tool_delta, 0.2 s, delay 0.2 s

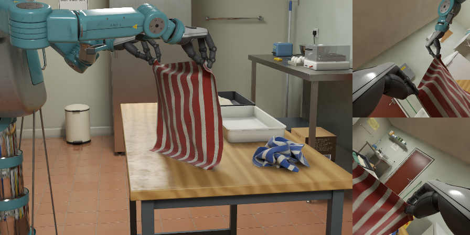R 78 142 1354, 40 87 30, 69 -50 53, 0, tips 15 41 125, 22 50 125, 3 46 124. L -73 152 1552, 67 72 -18, -70 69 19, 0, tips 9 -50 121, 20 -38 121, 4 -56 128. Base. Camera 437, 0 21 98, 100 1 0

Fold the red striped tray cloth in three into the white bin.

R501509546500500500500t504528487i497480490m502493496 L476512539498497497500t508480490i499507496m501514492 B500500500
